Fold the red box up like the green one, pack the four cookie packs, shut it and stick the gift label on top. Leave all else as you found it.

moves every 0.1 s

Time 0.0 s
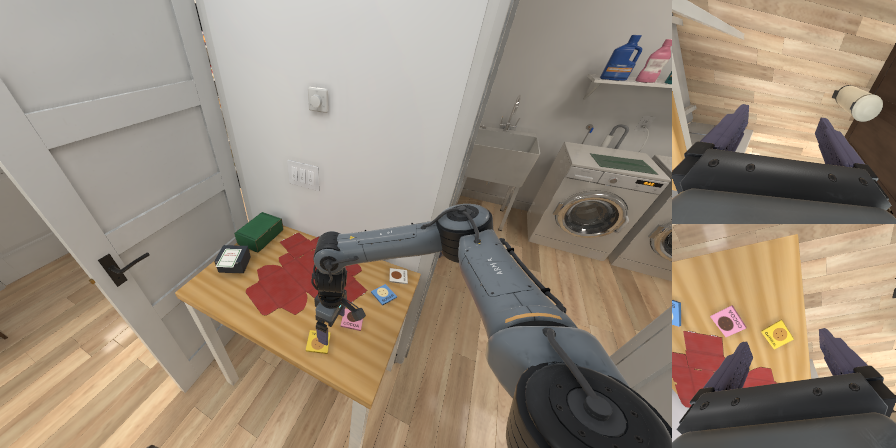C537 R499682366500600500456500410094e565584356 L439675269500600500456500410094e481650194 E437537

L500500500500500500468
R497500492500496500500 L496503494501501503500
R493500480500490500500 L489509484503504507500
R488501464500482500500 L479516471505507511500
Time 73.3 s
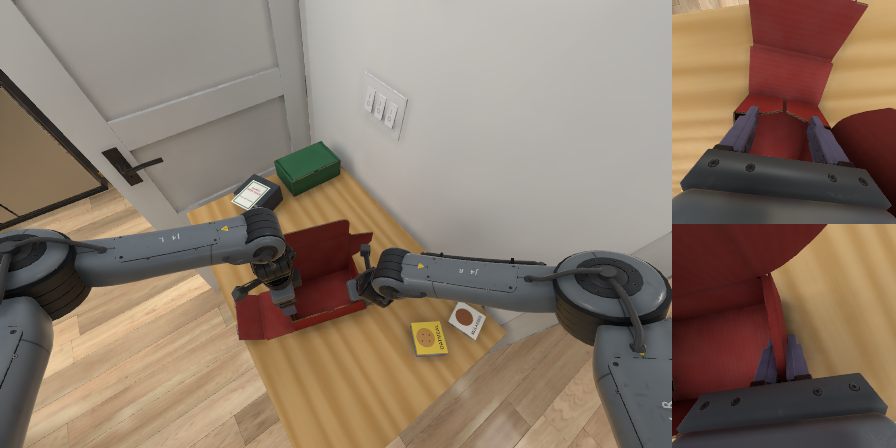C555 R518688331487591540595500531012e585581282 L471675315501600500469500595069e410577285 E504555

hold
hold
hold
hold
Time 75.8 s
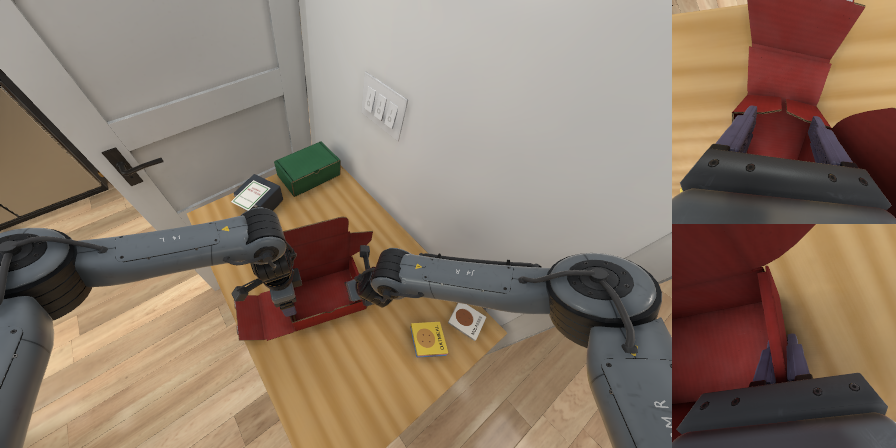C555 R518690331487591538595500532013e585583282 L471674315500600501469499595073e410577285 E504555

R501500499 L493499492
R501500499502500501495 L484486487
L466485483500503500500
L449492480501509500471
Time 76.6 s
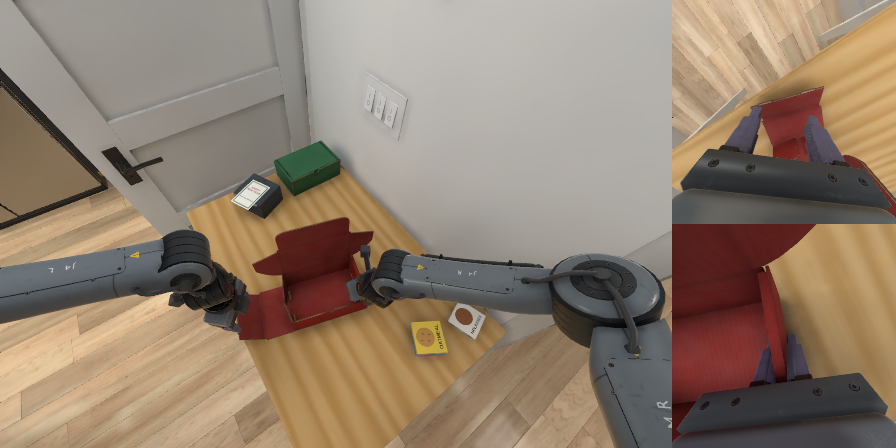C555 R518690331486591540595500532013e585583282 L442669302497600509523492597054e383571269 E504555

L463502487506548509500e472496471
Re498498501 L465507487505548510500
L472521490504547511500
L479535494504544511500
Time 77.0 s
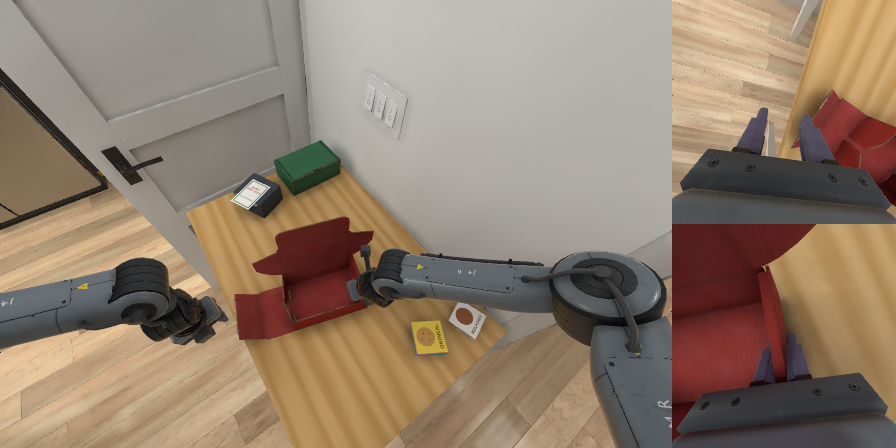C555 R518690331487591539595500532013e585582282 L427673296493598520582494557045e372571256 E504555

L491540498503529508500
L500536501502512504500
L503522502501504501500
L501508501
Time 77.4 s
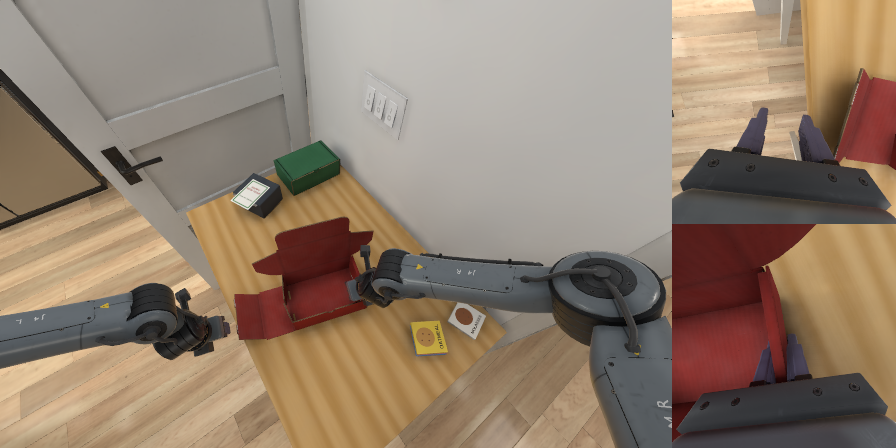C555 R518690331487591540595500532013e585582282 L425687296492597525595500532045e373577257 E504555

hold
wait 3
R499501500 L500500501
R498501500
L500500501
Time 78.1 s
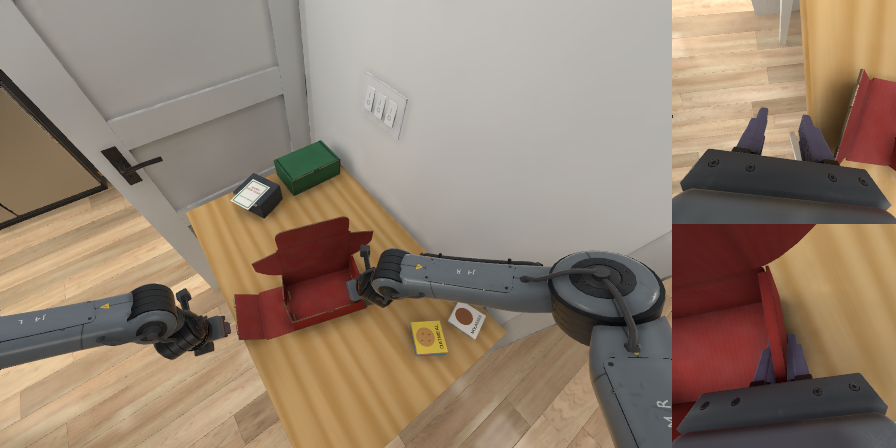C555 R518690331487591539595500532013e584582282 L425688296492597525595500532045e373577257 E504555

hold
hold
hold
L515502504e515499517
L531504509e528502531
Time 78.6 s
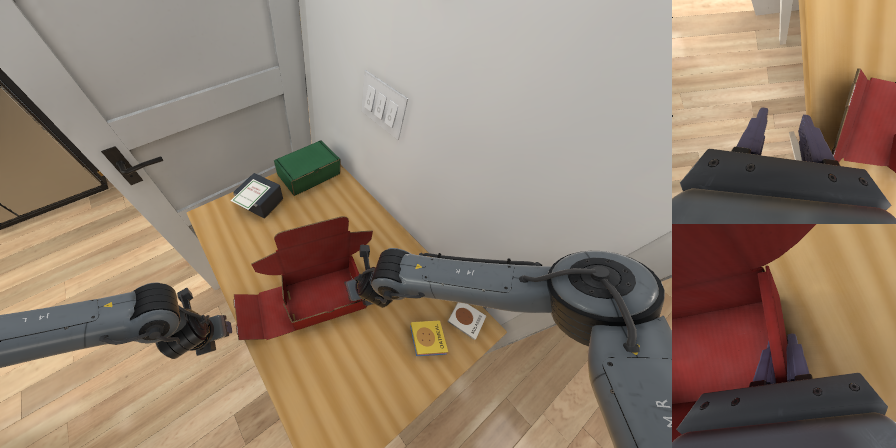C555 R518690331487591539595500532013e584582283 L427688297492597525595500532045e375577260 E504555

R501501501 L538503512e531505532
L535502510e530506527
L524499507e522503518
L513495504e510501508
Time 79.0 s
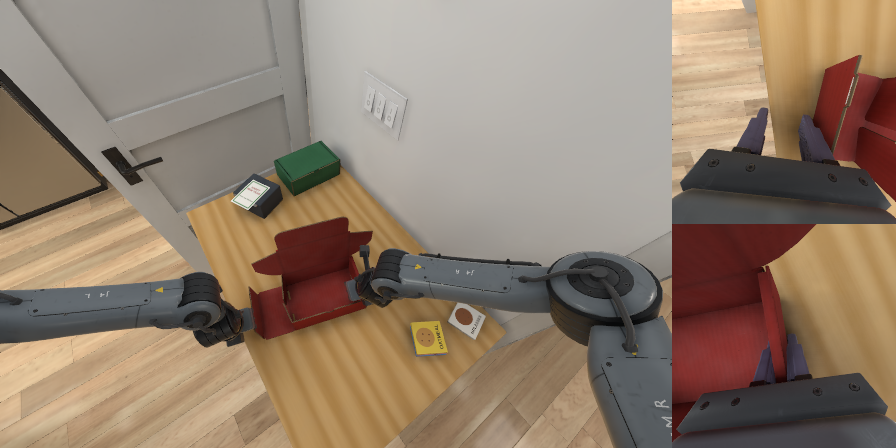C555 R518690331487591539595500532013e584582282 L441689302492597525595500532045e387579271 E504555

L507487502e503496503
L508480502e504490504
L511475504500500498500
L516473506501500496500
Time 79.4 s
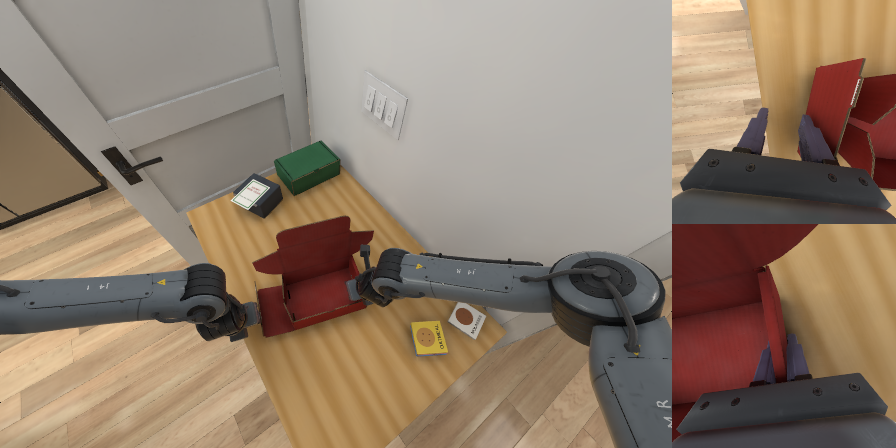C555 R518690331486591539595501532013e585582282 L445681303493597525595499532044e388575273 E504555

L523475508502499495500
L528480509502500493500
L530486510502500492500
L531492510503500491500
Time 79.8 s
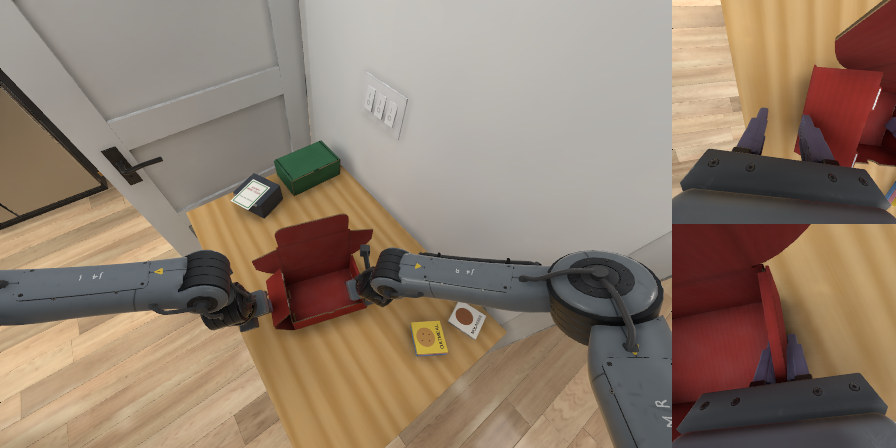C555 R518690331487591539595500531013e584582283 L456672307502596528594489532045e390572274 E504555

L531499510503500492500
L529505510502500494500
L528510509501500496500e520506512
L526515509501499499500
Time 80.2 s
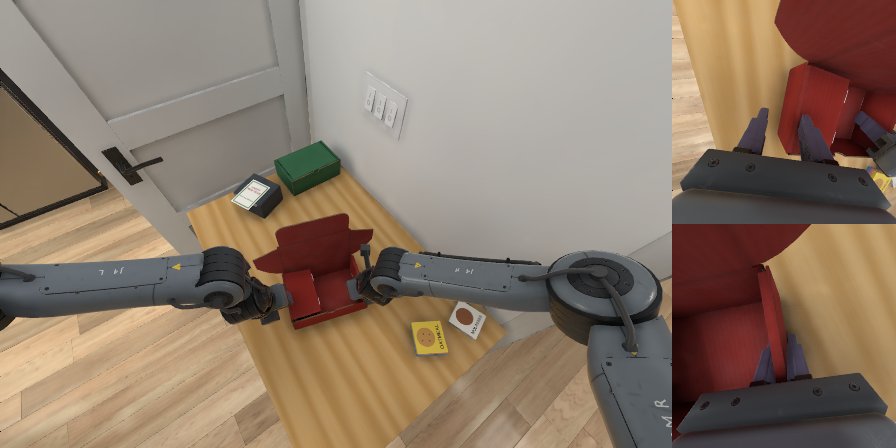C555 R518690331487592538595500531013e584582283 L469672311511595531593479531045e395575278 E504555

L521520508501499506500
L508522506502499513500
L500523505503499516500
L496523503504500515460
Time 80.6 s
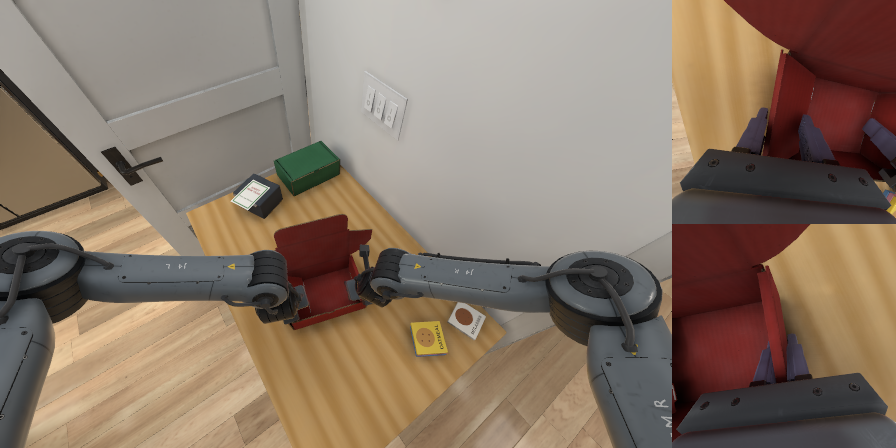C555 R518690331487591539595500531013e584582282 L474681314496594533594493532045e412579286 E504555

L494518502506500510460
L491513501506500505460
L492508500504500502462
L495504499
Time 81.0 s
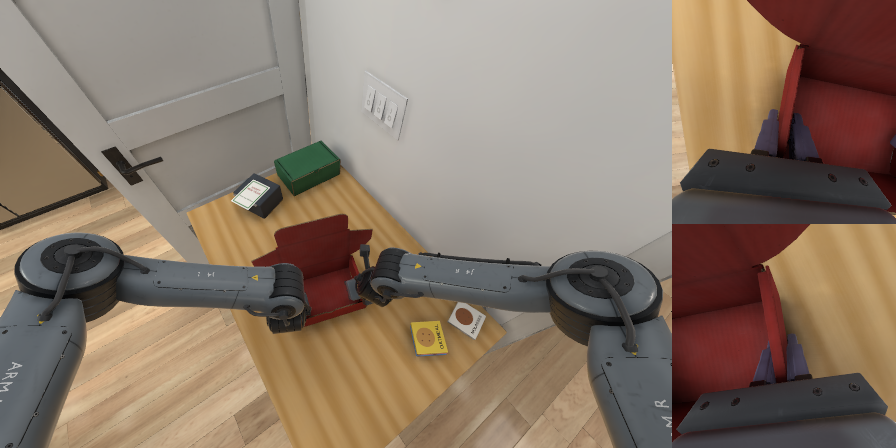C555 R518690331487591539595500531013e584582283 L471687315487591540595500532015e418583287 E504555

L499503500
L499503500
hold
hold
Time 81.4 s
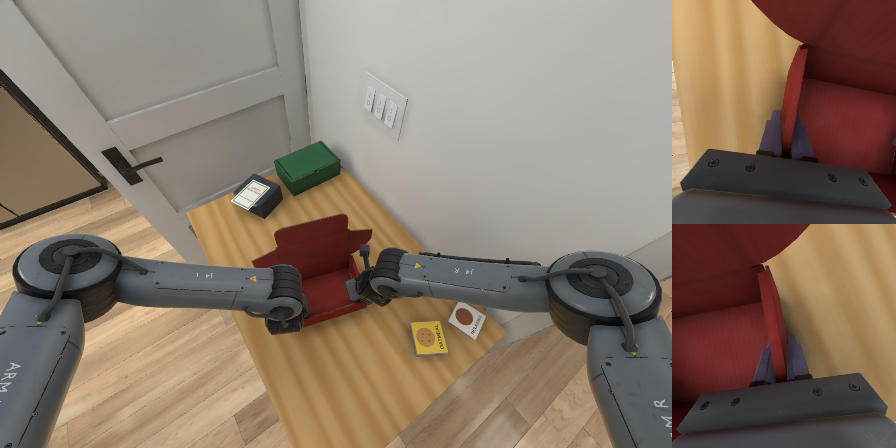C555 R518690331487591539595500531013e584582282 L471687315487591540595500531013e417583287 E504555

hold
hold
hold
hold
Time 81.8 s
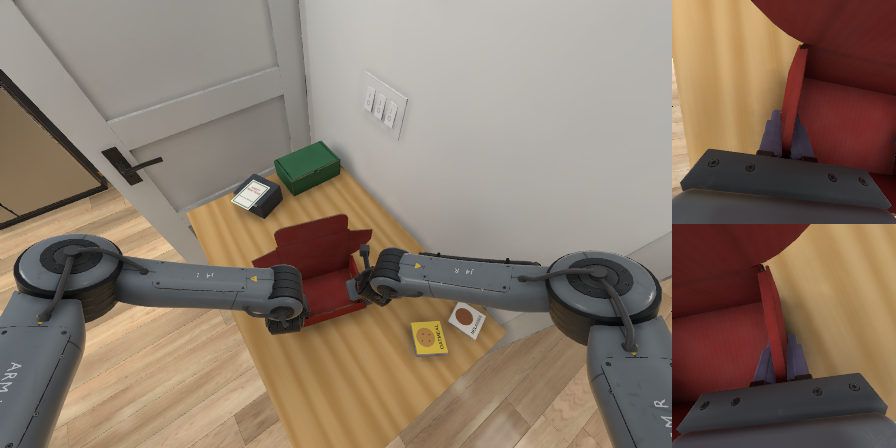C555 R518690331487591539595500531013e584582283 L471687315487591540595500531012e418583287 E504555

hold
hold
L500503500500499500508
L500505501
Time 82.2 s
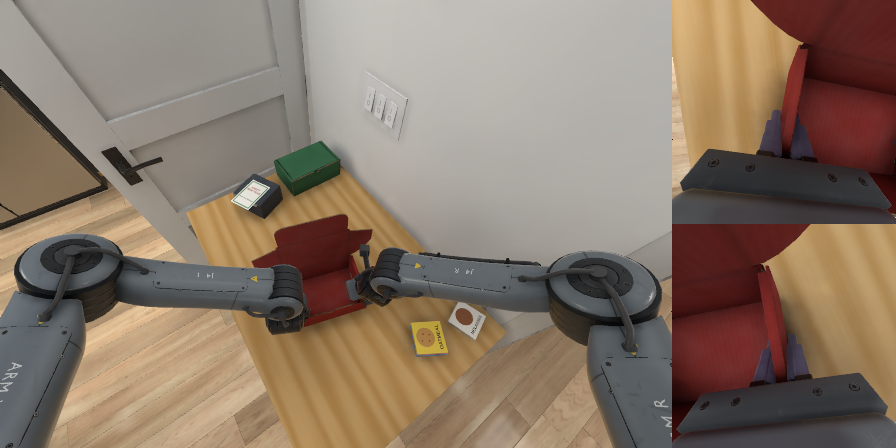C555 R518690331487591539595500531013e584582283 L471687315487591540595500531012e418583287 E504555

L500507502
L500510502501500500500
L500513502
L500513501
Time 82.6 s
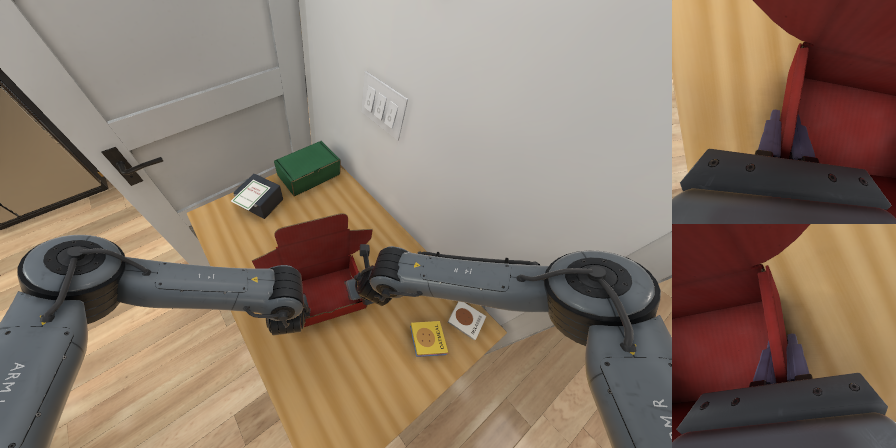C555 R518690331488592538595500531013e584582283 L470689315487591540595500531014e418584287 E504555

L500512500
L500514500
L500515500
L500516500
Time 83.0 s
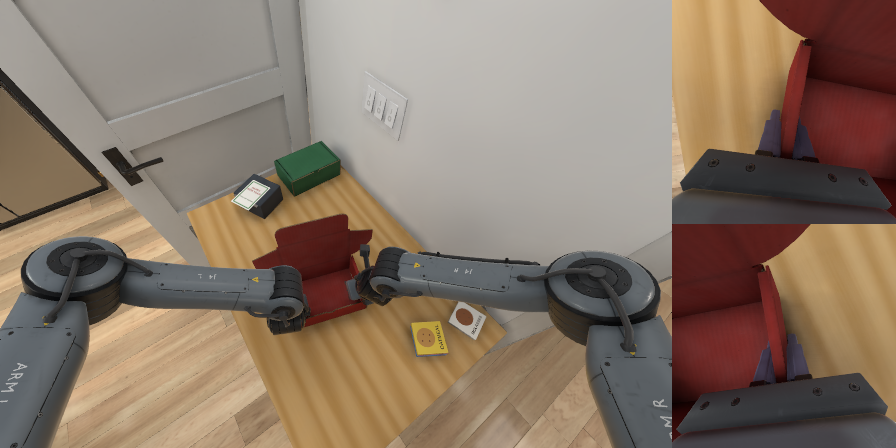C555 R518690331488592538595500531013e584582283 L471690315487591539595500531014e418585287 E504555

L500516500501500500510
L500517500
hold
L500517500
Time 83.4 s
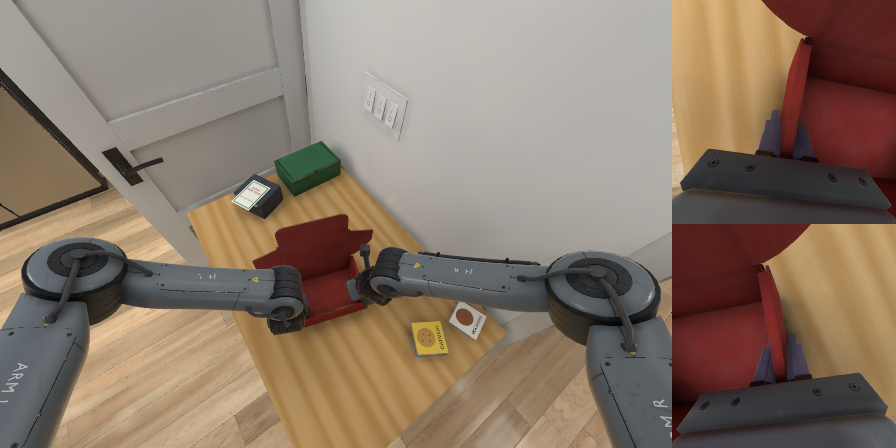C555 R518690331488592538595500531013e584582282 L471690315487591539595500531014e418585287 E504555

hold
R501501499500500500500 L502501499500500500496
L502500499
hold
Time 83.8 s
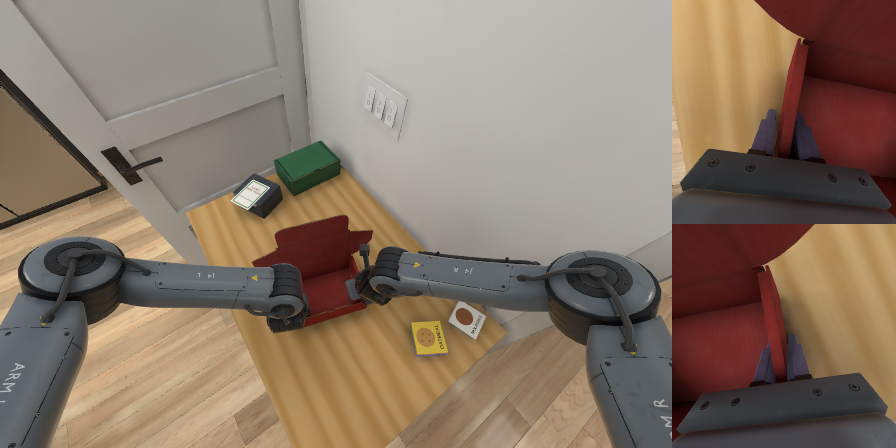C555 R518690331488592538595500531013e584582283 L471689315487592538595500531024e418584287 E504555

hold
hold
R501503499502500500507 L499502500502501500491
R501505499503500501500 L499502500503501500500
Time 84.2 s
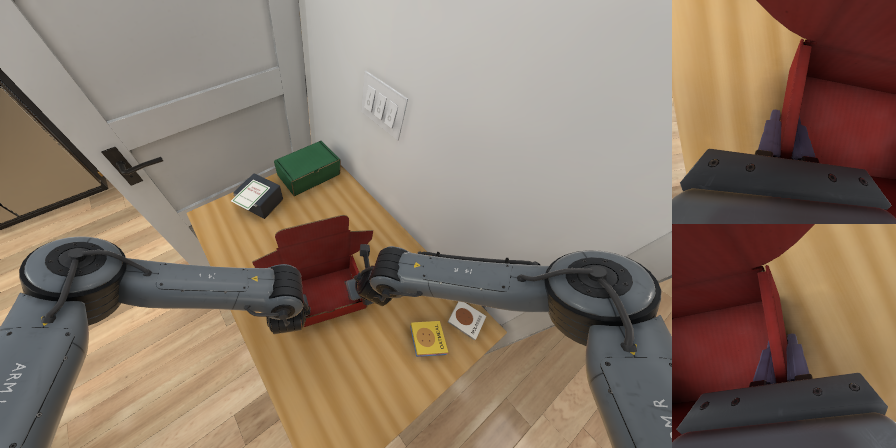C555 R518690331488592538595500531013e584582283 L471690315487591539595500531014e418585287 E504555

R500507499
R500510499
R500513499
R500514498502500500510
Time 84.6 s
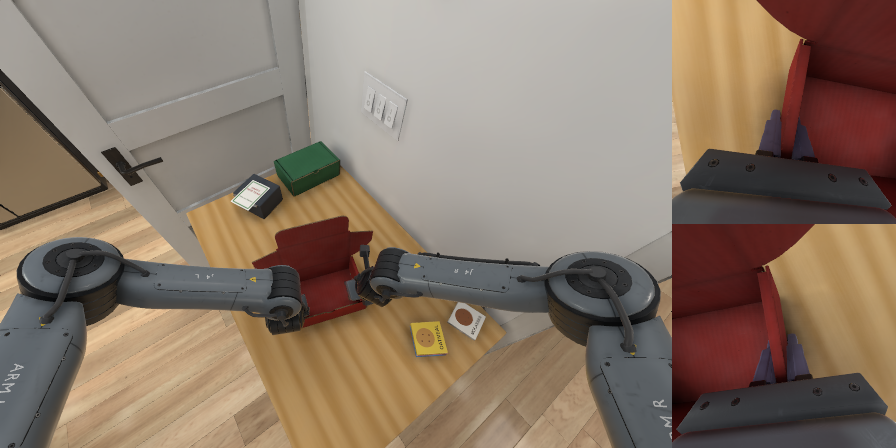C555 R518690331488592538595500530013e584582282 L470690315488591539595500530013e417585287 E504555

R501516498
R500517498503500501500 L500503500
hold
R500518498
R500518498503500501492
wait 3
